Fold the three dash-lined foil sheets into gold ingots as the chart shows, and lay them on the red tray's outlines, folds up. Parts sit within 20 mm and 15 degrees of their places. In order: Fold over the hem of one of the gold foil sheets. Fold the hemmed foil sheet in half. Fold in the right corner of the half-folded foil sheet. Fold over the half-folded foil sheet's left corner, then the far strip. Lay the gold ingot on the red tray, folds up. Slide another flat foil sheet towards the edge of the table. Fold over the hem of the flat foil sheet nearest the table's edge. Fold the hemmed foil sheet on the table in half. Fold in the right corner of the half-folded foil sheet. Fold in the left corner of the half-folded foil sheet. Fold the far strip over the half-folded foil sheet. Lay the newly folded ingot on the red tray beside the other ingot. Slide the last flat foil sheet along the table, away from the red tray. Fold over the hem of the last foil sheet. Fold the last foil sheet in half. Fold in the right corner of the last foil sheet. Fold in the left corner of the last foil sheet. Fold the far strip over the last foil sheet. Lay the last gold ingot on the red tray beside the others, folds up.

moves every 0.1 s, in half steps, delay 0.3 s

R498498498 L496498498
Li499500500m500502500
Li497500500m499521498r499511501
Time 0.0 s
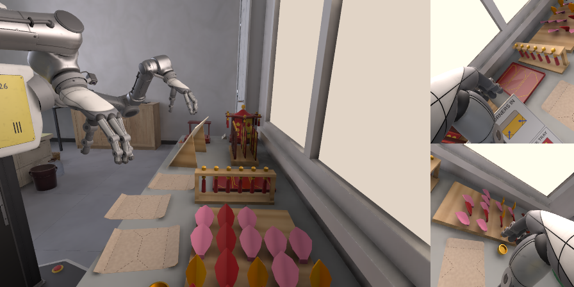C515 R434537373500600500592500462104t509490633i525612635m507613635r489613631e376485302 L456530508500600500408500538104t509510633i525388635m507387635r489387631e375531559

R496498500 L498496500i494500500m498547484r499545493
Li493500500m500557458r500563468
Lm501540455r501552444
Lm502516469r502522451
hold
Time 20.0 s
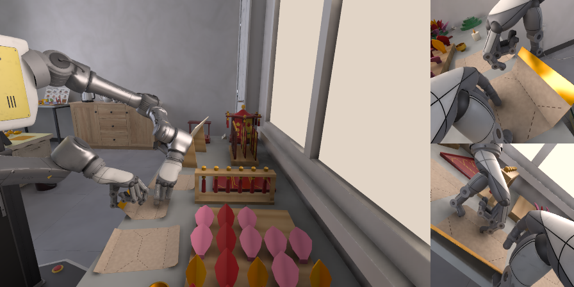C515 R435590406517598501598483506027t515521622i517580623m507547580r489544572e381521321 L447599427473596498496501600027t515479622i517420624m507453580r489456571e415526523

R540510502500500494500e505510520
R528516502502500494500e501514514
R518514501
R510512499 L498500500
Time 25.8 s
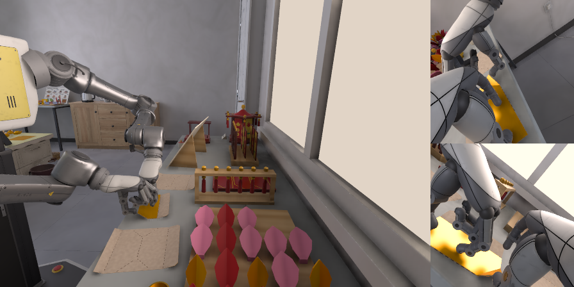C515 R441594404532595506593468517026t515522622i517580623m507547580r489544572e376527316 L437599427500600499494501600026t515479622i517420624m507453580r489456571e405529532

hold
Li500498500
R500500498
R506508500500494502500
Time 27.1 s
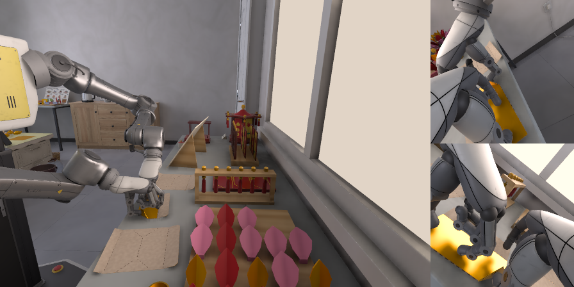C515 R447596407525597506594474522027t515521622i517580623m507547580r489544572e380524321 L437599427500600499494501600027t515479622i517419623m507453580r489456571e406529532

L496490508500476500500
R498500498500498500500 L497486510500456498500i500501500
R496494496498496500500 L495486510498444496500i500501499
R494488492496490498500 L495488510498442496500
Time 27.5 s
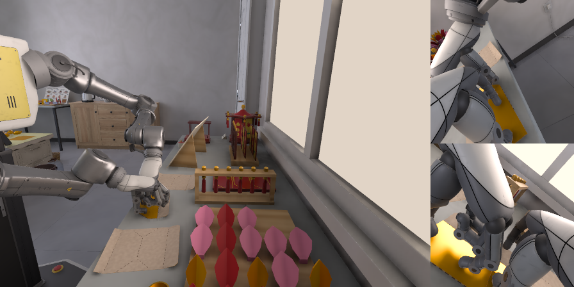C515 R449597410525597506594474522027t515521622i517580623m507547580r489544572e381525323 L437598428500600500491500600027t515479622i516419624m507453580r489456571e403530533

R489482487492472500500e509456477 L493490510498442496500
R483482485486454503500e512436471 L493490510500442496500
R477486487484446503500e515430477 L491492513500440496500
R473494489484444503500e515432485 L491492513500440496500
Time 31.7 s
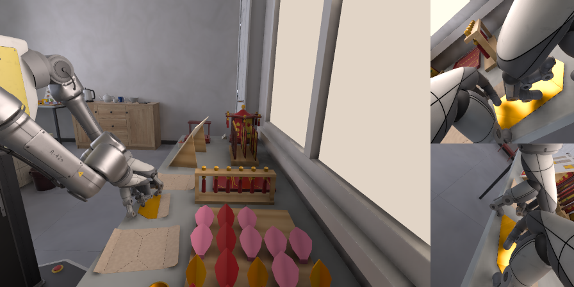C515 R436599410517598495516502599026t515521622i517580623m507547580r489544572e393491331 L437599434511599501401511492026t515478622i517420623m507453580r489456571e365576506

L498484496503500476500
L498480494501500478500t500499500
L500480494499500482500
L502482492499500488500t501496499
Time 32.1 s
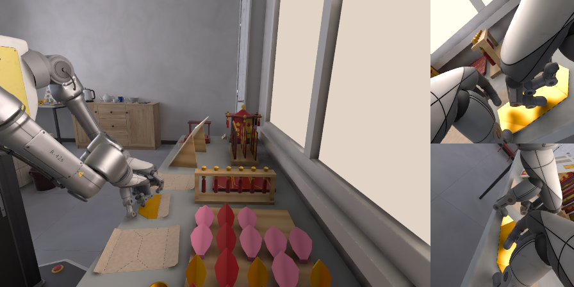C515 R436599410517598495516502599027t515521622i517580623m507547580r489544572e393491331 L438596434522597503403523492027t515480622i517420623m507453580r489456571e364576507

L494490494500500498500
L486496497498500506500t501493498
Ri499505503 L482502503497500512500t501493497
L484506505497500514500t501495498e502498504
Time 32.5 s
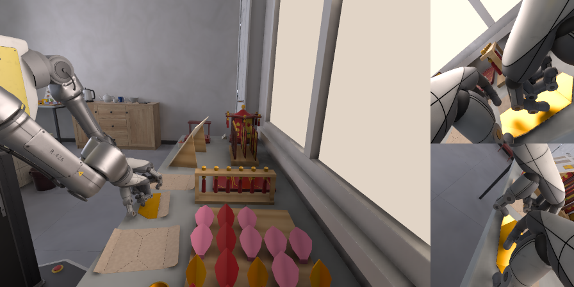C515 R436598410517598495516502599026t515521622i517579623m507547580r489544572e393491331 L439593433535594504407535493031t514484624i517420623m507453580r489456571e362576507

L490506505t500501500
Ri500503501
hold
hold
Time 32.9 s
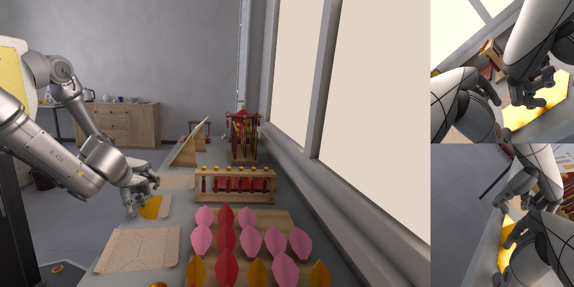C515 R436598410517598495516502599027t515521622i516581624m507547580r489544572e393491331 L436594434529596502405529493024t515477621i517420623m507453580r489456571e361576508

L506514502499504520500
Ri500502502 L512528503498510536500
L518520501500508528500
L518504501
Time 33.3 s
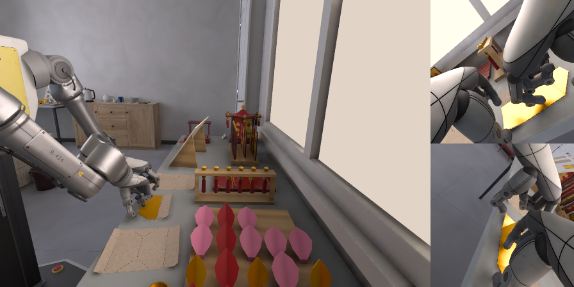C515 R436599410517598495516502599027t515521622i517581623m507547580r489544572e393491331 L436596434523597502403523493026t515479622i517420623m507453580r489456571e362576508

L512492499500500496500
L504486500499500486500
L500486500501500480500
L498486498503500478500
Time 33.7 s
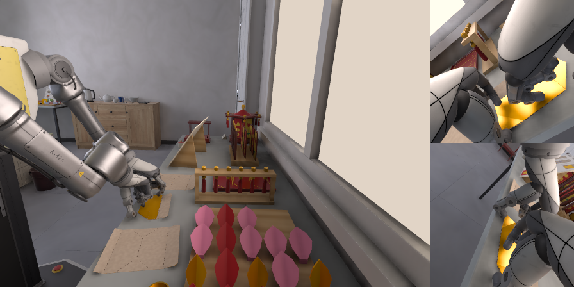C515 R436599410517598495516502599027t515521622i517580624m507547580r489544572e393491331 L439598434511599501401511497027t515480622i517420623m507453580r489456571e367575508

L498484496501500476500e493496510
L500484494501500476500e495496510
L502486494501500482500t500498501e496500502
L502488494499500490500
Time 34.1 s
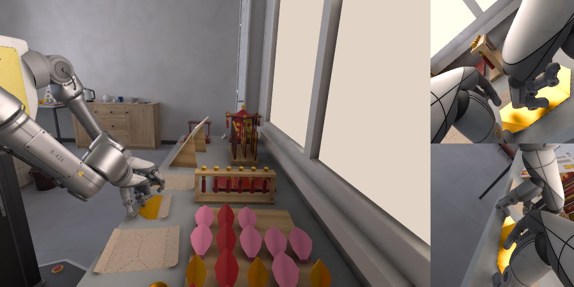C515 R436599410517598495516502599027t515521622i517580624m507547580r489544572e393491331 L440595434524597501403524497027t515480622i517420623m507453580r489456571e364575509

Ri500502501 L494494496500500498500
L484502501500500506500
L480506505499502510500t500500499
L484508507499502512500
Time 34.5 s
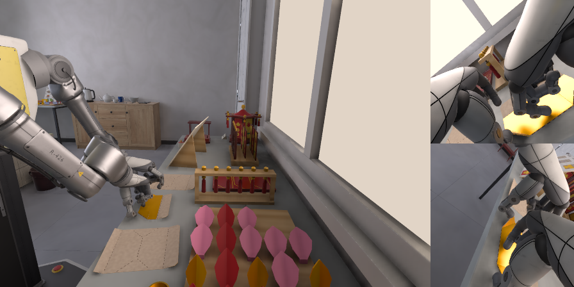C515 R436599410517598495516502599027t515521622i517580624m507547580r489544572e393491331 L441593433535594501406535497026t515479623i517420623m507453580r489456571e363574510

L490506505500500508500
Lt500501500
hold
hold
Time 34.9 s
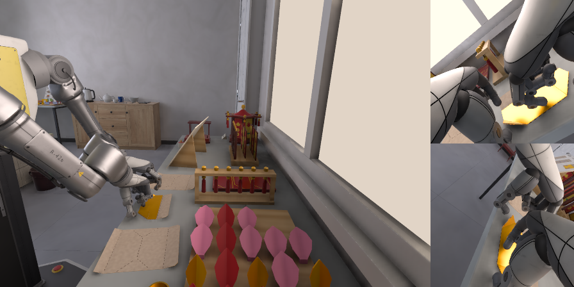C515 R436599410517598495516502599027t515521622i517581623m507547580r489544572e393491331 L437594434528596501404528497026t515478622i517420623m507453580r489456571e362574510

L502506500500500502500
L504514500500498504500
L512510497
L518500493
L525490487
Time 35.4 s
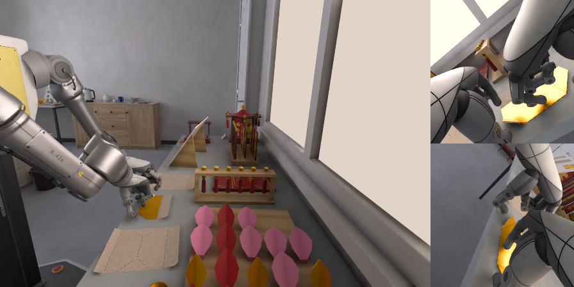C515 R436599410517598495516502599027t515521622i517581623m507547580r489544572e393491331 L437596434527596501404527497026t515479622i517420623m507453580r489456571e362575510

L529484480e537498480
L527488480
L523498485
L513508489
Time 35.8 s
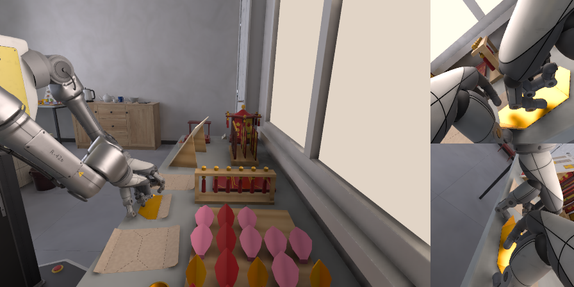C515 R436599410517598495516502599027t515521622i517581623m507547580r489544572e393491331 L442595433526597501404526496026t515479622i517420623m507453580r489456571e366575507

L508512494
hold
L500498500500500502500
L506488502499498514500
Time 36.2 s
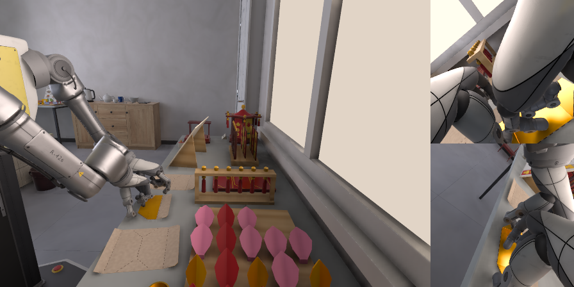C515 R436599410517598495516502599027t515521622i517581623m507547580r489544572e393491331 L446596430526597501403526496027t515479622i517420623m507453580r489456571e369575504

L516478503497496526500
Ri500501502 L530482506498494538500
L539492510499492546500
L532502506498494540500
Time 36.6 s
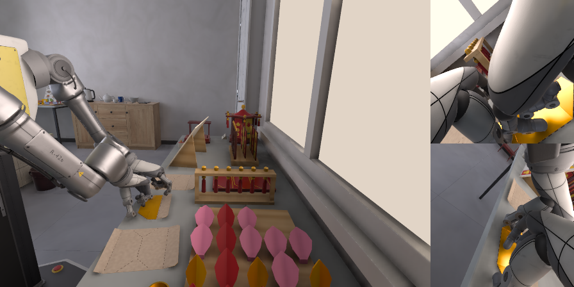C515 R436599410517598495516502599027t515521622i517581623m507547580r489544572e393491331 L447596430522598501403522496027t515479622i517420623m507453580r489456571e371575503

L518506501498496528500e539490478
L506506502499496514500
L500500500500498504500
L498498500
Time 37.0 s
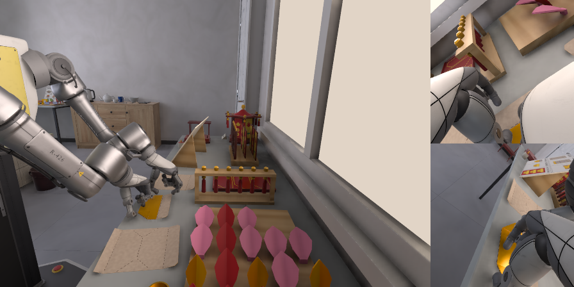C515 R436599410517598495516502599027t515521622i517580624m507547580r489544572e393491331 L453595431490599499401490491027t515479622i517420623m507453580r489456571e383573495

hold
Ri500502501 L498500500
L498508498500502504500
L496514498500502506500
L490512499498502504500
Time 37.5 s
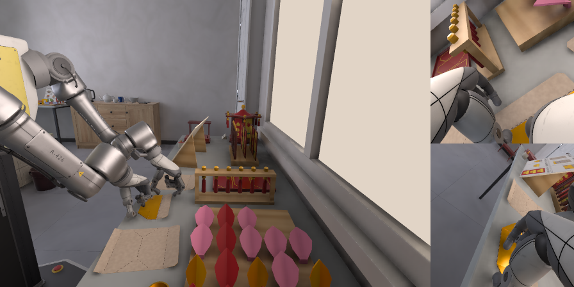C515 R436599410517598495516502599027t515521622i517580624m507547580r489544572e393491331 L454595432486599499402486490027t515479622i517420623m507453580r489456571e384572495

L484504499
L482490497500500502500
L486478497500500504500
L486474497500500504500
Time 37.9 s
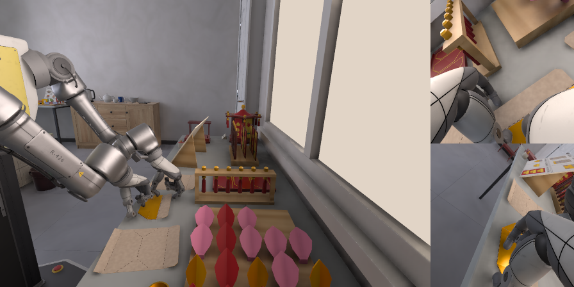C515 R436599410517598495516502599027t515521622i517580623m507547580r489544572e393491331 L453598431483599499402483491027t515479622i517420623m507453580r489456571e383573495

L480476497500500504500
L470482498500500504500
L462488496
L454498495500500498500
